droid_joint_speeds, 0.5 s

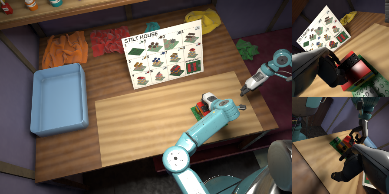R joints 74 91 -70 113 120 -61 -62, 400 -363 881, 1 0 -100, 29 96 0, 31, tips 15 15 124, 15 78 125, 6 43 74. L joints 93 -7 -88 89 45 -84 77, 481 -155 888, 0 0 -100, -94 33 0, 10, tips 17 -29 105, 18 -66 107, 6 -43 74. Torso joints 219. Base. Camera 318 313 1851, 38 -27 -89, -67 -74 -7

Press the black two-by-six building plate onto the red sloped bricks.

[-0.01, 0.00, -0.01, 0.00, 0.00, 0.01, 0.00, 0.67, 0.000, 0.000, 0.000, 0.000, 0.000, 0.000, 0.000, 0.000, 0.000, 0.24, 0.22, 0.06, 0.54, 0.25, -0.22, 0.24, 0.86, 0.000, -0.003, 0.000, -0.001, 0.000, 0.002, 0.000, 0.000, 0.000, 0.003, 0.000, 0.000, 0.000]
